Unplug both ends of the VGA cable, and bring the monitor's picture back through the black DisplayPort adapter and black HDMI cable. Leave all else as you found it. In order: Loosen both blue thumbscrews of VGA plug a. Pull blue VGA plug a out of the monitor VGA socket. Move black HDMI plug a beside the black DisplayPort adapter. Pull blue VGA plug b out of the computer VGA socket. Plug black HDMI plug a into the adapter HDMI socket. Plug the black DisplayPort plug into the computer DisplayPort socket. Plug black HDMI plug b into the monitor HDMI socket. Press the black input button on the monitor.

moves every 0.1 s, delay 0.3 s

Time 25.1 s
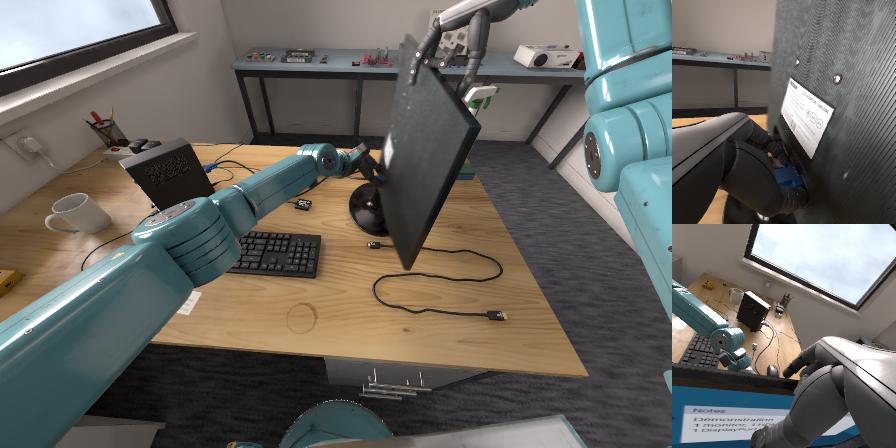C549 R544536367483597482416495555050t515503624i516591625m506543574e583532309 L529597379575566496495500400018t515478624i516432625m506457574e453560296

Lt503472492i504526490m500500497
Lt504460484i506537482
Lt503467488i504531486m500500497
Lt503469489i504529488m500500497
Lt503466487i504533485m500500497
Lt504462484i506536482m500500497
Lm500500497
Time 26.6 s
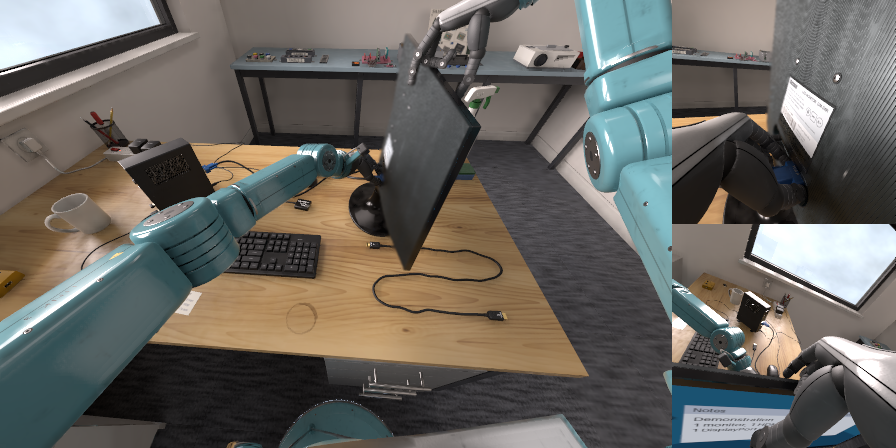C549 R544536367483597482416495554050t515503624i516591625m506543574e583532309 L529597378574567496495500400015t516475624i517434625m506456564e451559296

L487501503e489497502
L485501504e488498502
L484501505e487499502
L482501505e486500502
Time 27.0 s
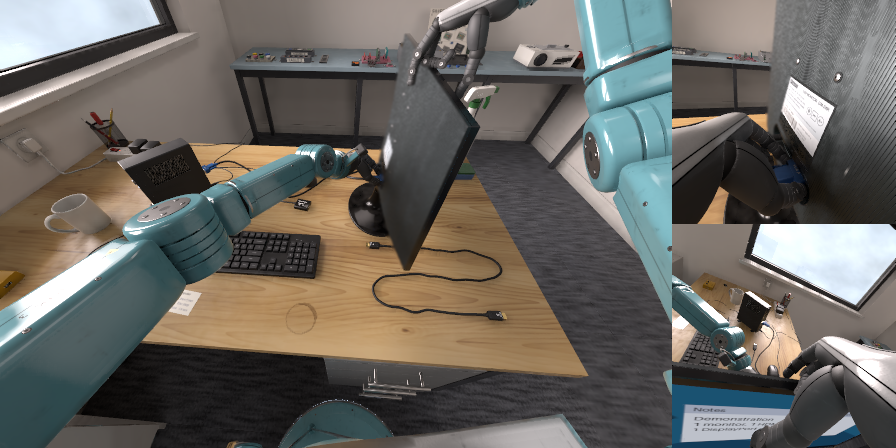C549 R544536367483597482416495554050t515503624i516591625m506544574e583532309 L528598378574567496494500400014t517474624i517433625m506456564e450558297

L480501505
L499501501500500500500
Rm500499501
hold
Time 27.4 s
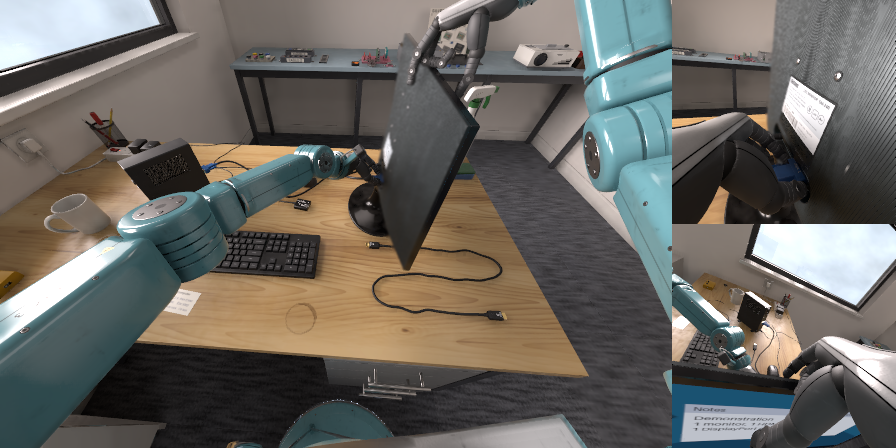C549 R544536367483597482416495554050t515503624i516591625m506544574e582532309 L527598378575566495494500400014t518472624i518431626m506456564e448558297

Rm500499502
hold
hold
Rm500500502 L500501501500500500500
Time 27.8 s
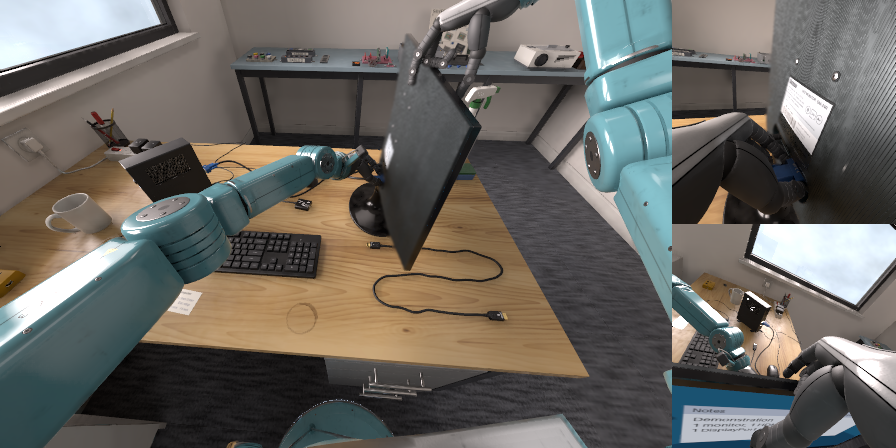C549 R544536367483597483416495554049t515503624i516591625m506543574e583532309 L529597378575566496493501400013t517472624i517431626m506456564e450558296

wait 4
L500501501
Rm500501502
hold
hold
Lt503478492i503525491
L498502502t500496499i500505499
L497502502499500500500t500501500i500499500
Lt500501500i500499500
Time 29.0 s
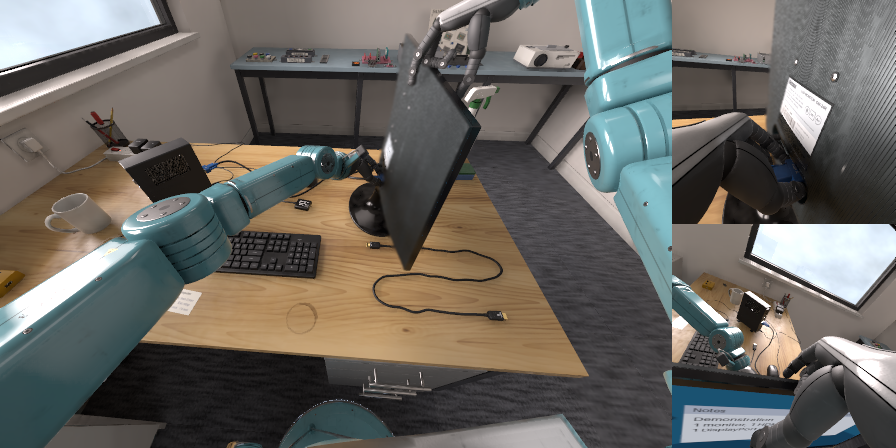C549 R544536367483597482416495554050t515503624i516591625m506544574e583532309 L529597378575566496494501400014t516472624i516431626m506456564e450558297

Lt500501500i500499500
Lt500502500i500498500
Lt499507500i499495500m500501503
Rm500499502 Lt499506500m500500506
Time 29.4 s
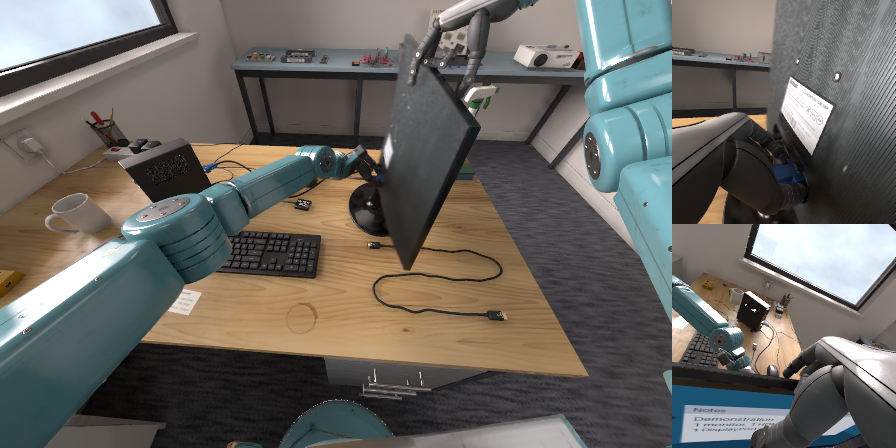C549 R544536367483597482416495554050t515503624i516591625m506544574e583532309 L528598378575566496494500400017t517475624i517429626m506456564e450559297

Li499499499m500501507
Lt499504500i500502499m500500506
Li500502500m500500505
Lt498504501
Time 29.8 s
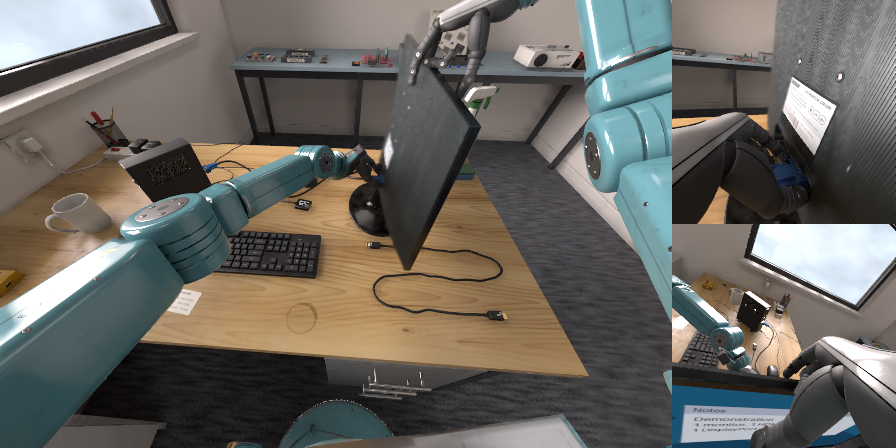C549 R544536367483597483416495554050t515503624i516591625m506543574e583532309 L528597378575566496494500400023t516478624i516424626m506456568e450559297

hold
hold
L500503502500500498500
L498503502499500496500
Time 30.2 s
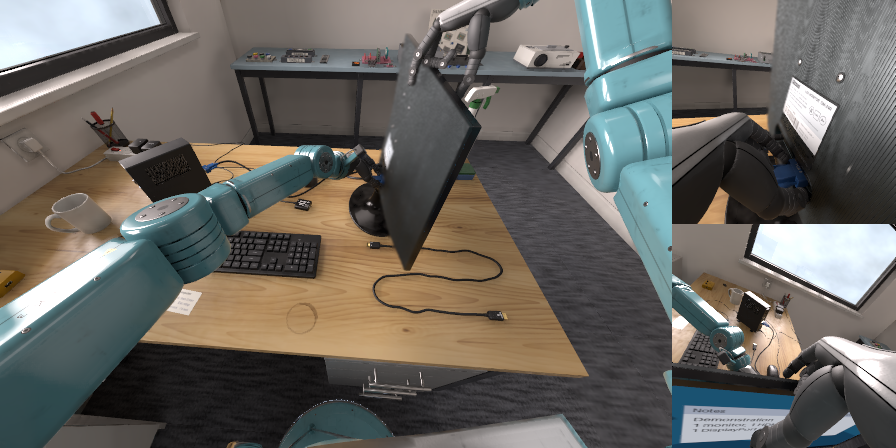C549 R544536367483597482416495554049t515503624i516591625m506543574e583532309 L528597378575566496494500400022t516479624i516426626m506456574e450558297

L496504502499500494500t498504501
L495503502499500494500
L495503503499500494500
L496502503499499493500t500499500
